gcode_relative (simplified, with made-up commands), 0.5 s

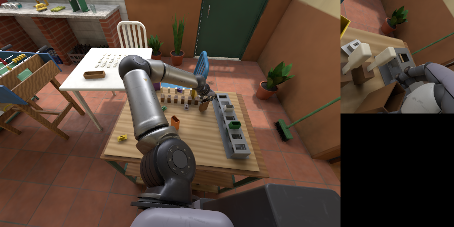R -103 -604 882, 0 0 -100, -85 -52 0, 41, tips 12 11 105, 20 65 106, 5 65 105, -8 34 51. Base. Head -85 52. Camera 56 -78 1420, 5 -61 -79, -100 -9 0

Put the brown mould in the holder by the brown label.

G91 G1 X-81.7 Y-16.1 Z52.8 A-0.1 B0.0 C-17.3 S26.3
M100 (ring) 0.0 0.5 -3.0
